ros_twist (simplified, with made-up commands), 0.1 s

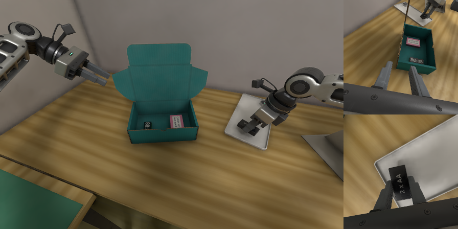R 439 -311 869, 21 16 -97, 60 -80 0, 32. L 572 198 1007, 3 -79 -62, -100 0 -4, 36. Base. Head -4 43. Camera 123 -6 1240, 73 -5 -68, -7 -100 0

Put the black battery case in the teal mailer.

right_twist: {linear: {x: 0.047, y: 0.171, z: 0.166}, angular: {x: 0.01, y: -0.02, z: -0.91}}
right_gripper: {position: 0.029}
left_twist: {linear: {x: 0.000, y: 0.000, z: 0.000}, angular: {x: 0.00, y: 0.00, z: 0.00}}
left_gripper: {position: 0.036}
cmd_vel: {linear: {x: 0.000, y: 0.000}, angular: {z: 0.00}}
head: {pan: 0.00, tilt: 0.00}
